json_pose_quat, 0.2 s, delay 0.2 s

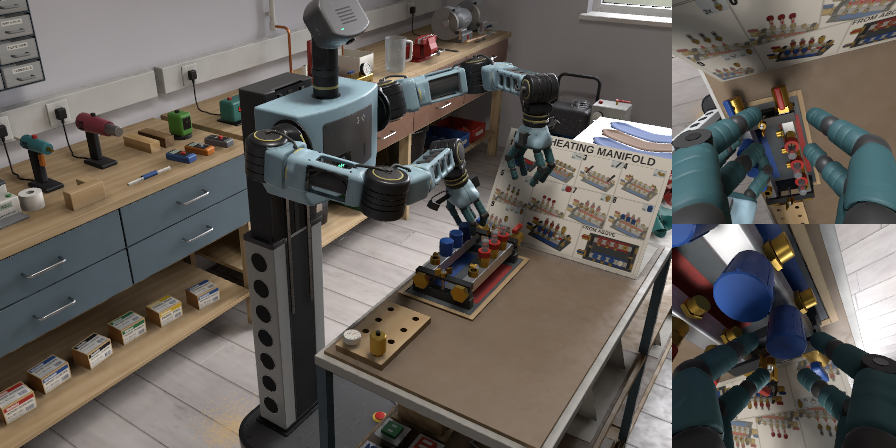R 362 192 109, 19 34 -92, -87 50 1, 43, tips 18 -29 131, 19 30 131, -19 20 129, -19 -21 129. L 463 281 230, 0 0 -100, 97 -26 0, 37, tips 19 27 131, 19 -27 131, -19 -26 131, -19 27 131. Base. Camera 996 -1211 889, -54 71 -46, 80 60 -2
{"right": {"position": [0.362, 0.192, 0.109], "rotation": [0.170, -0.490, 0.848, 0.103], "gripper": 0.043, "thumb": [0.018, -0.029, 0.131], "index": [0.019, 0.030, 0.131], "middle": [-0.019, 0.020, 0.129], "ring": [-0.019, -0.021, 0.129]}, "left": {"position": [0.463, 0.281, 0.230], "rotation": [0.000, -0.793, -0.609, -0.001], "gripper": 0.037, "thumb": [0.019, 0.027, 0.131], "index": [0.019, -0.027, 0.131], "middle": [-0.019, -0.026, 0.131], "ring": [-0.019, 0.027, 0.131]}, "base": [0.000, 0.000, 0.000]}

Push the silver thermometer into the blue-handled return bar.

{"right": {"position": [0.361, 0.188, 0.117], "rotation": [0.170, -0.491, 0.849, 0.099], "gripper": 0.041, "thumb": [0.018, -0.028, 0.131], "index": [0.019, 0.028, 0.131], "middle": [-0.019, 0.028, 0.131], "ring": [-0.019, -0.028, 0.130]}, "left": {"ring": [-0.019, 0.026, 0.131]}}
